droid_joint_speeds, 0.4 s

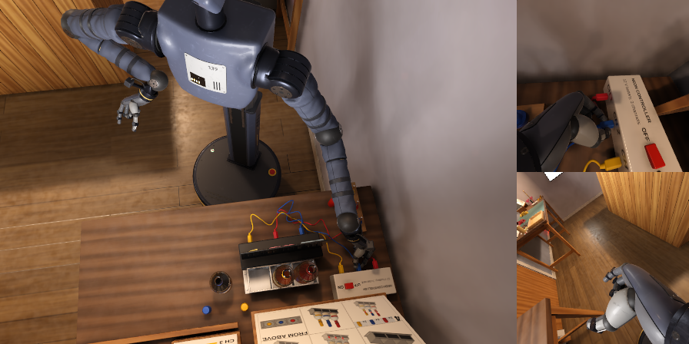R joints -15 67 -73 139 -37 -102 -145, 219 -333 164, 82 3 -56, -20 -92 -35, 53, tips 15 0 124, 15 93 125, 6 43 74, -10 40 66, -22 39 59. L joints -11 29 27 76 4 -52 125, 382 664 45, 70 11 -71, 51 -78 38, 3, tips 14 -35 124, 15 -61 126, 7 -45 63, -10 -43 56, -22 -42 50. Torso joints 923. Base. Camera 639 341 1350, -33 -11 -94, -36 93 2

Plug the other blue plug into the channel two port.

[-0.01, 0.00, 0.00, 0.00, -0.01, 0.00, 0.01, 0.45, 0.000, 0.000, 0.000, 0.000, 0.000, 0.000, 0.000, 0.000, 0.000, 0.000, 0.000, 0.000, 0.000, 0.000, 0.000, 0.00, 0.00, 0.00, 0.00, 0.00, 0.01, 0.00, 0.88, -0.001, 0.012, 0.000, -0.002, -0.013, -0.001, 0.000, 0.004, 0.009, 0.001, 0.000, 0.007, 0.000, 0.006, 0.010, 0.000, 0.000, 0.000, 0.000]
